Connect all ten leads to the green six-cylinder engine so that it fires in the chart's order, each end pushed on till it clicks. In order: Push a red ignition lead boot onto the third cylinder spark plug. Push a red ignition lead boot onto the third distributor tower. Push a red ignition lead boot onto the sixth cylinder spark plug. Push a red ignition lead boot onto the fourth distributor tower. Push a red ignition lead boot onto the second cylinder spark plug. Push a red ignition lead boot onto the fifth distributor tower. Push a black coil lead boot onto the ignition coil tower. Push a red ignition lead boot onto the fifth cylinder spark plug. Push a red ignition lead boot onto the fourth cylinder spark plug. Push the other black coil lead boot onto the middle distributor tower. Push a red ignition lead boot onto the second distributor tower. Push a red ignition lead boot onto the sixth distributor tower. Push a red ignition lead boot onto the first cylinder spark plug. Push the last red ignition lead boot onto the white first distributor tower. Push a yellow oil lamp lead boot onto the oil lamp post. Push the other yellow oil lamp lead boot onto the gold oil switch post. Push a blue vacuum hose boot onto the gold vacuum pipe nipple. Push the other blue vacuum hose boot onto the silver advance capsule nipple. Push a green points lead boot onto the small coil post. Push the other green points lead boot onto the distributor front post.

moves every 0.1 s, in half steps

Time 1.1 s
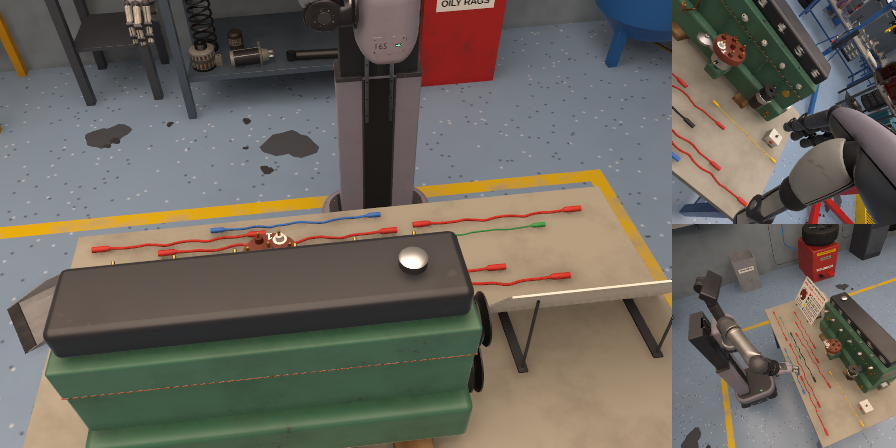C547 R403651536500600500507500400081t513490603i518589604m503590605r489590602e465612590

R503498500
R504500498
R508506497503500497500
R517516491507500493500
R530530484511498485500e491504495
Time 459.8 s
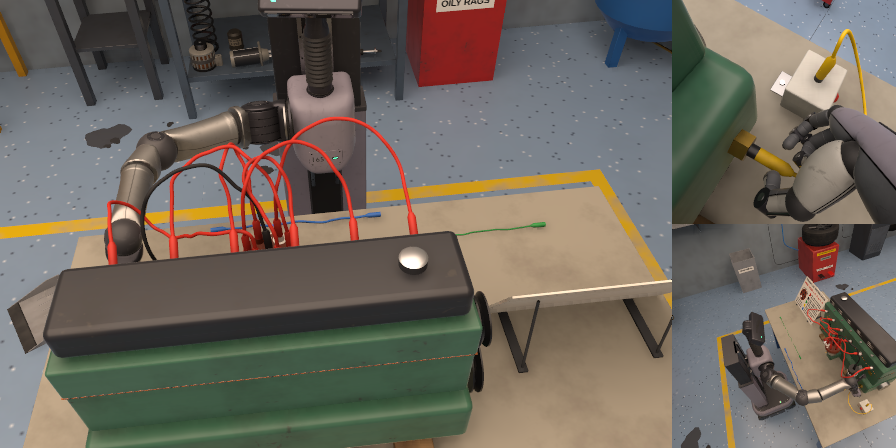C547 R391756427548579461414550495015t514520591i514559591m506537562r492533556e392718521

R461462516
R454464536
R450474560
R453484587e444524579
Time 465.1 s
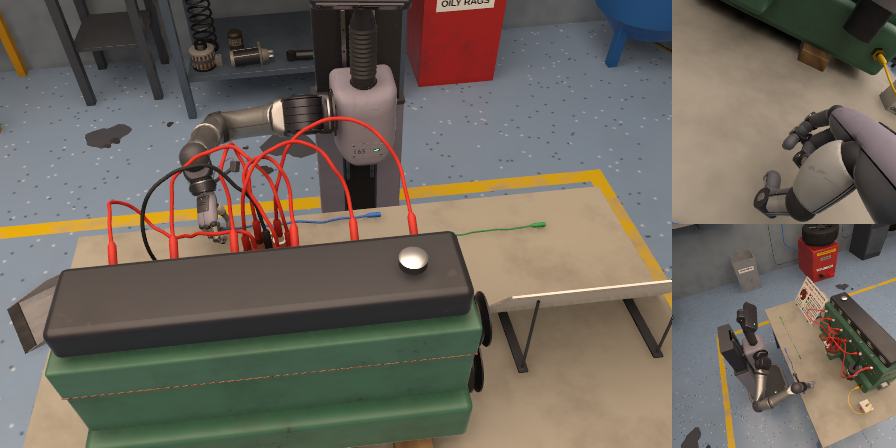C547 R430767501540592497484503401015t514520591i515559591m506537562r492533556e412757593

B491569500
B490572500
B489573501
B490572501
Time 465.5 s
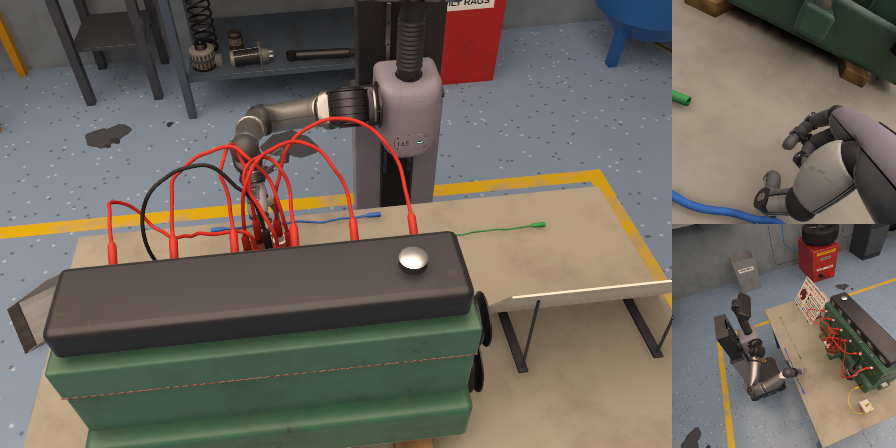C547 R459767507539592497484503401015t514520591i515559591m506537562r492533556e440757599

B490569501
B491566500
R500500500 B491561500
B493555500
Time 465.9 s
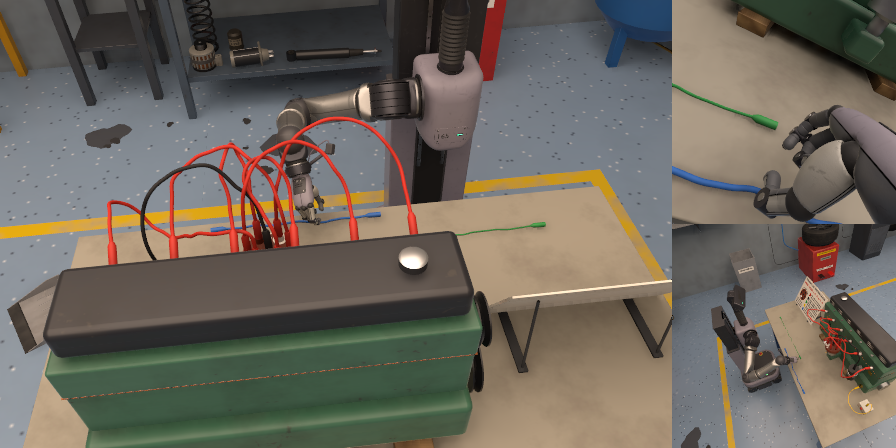C547 R483767513539592497484503401015t514520591i515559591m506537562r492533556e467757606

B494547501
B495539501
B495530500
B497521500
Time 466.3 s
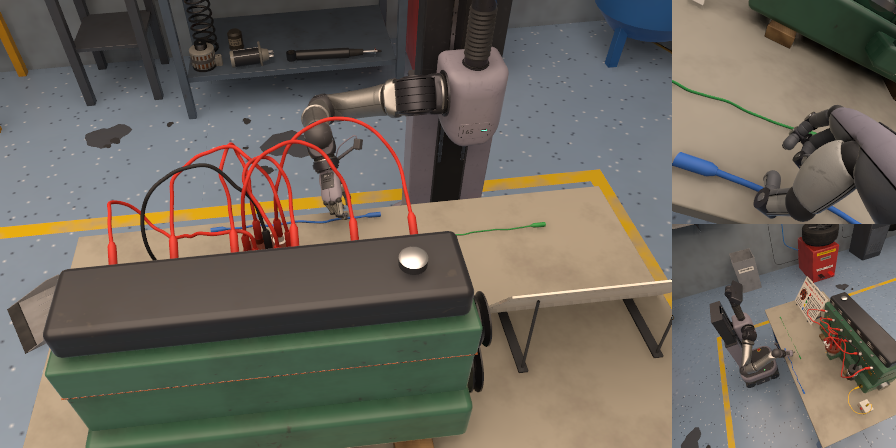C547 R500767517539592497484503401015t514520591i515559591m506537562r492533556e484757610

B499510500
hold
hold
hold
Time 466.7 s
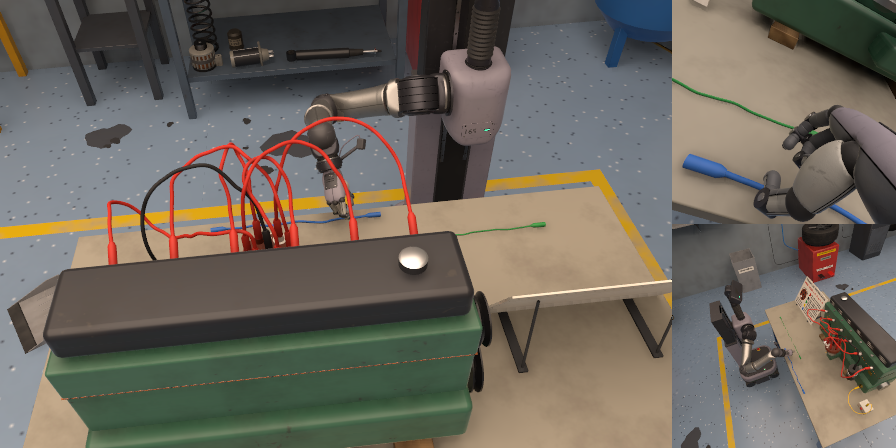C547 R501767517540592497484503401015t514520591i515559591m506537562r492533556e486757610

hold
hold
hold
R512504505499486501500
R523508510497472503500
